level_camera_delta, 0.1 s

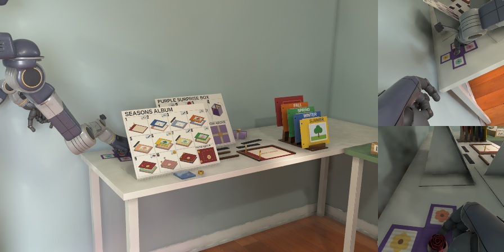R -330 551 1835, -12 81 58, 98 -1 21, 13, tips 15 28 124, 15 66 125, 6 45 63, -10 43 56, -22 42 51. L -664 398 1692, 7 100 -1, -75 5 -66, 42, tips 15 -8 118, 15 -86 119, 6 -44 74, -10 -40 66, -21 -39 60. Base. Camera 568, 0 22 98, 100 0 0

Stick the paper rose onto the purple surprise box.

R485501480500518500487t501515495i502484495r500500500l500500500 L500500500500500500501t500501499i500500500m500500500r500500500l500500500
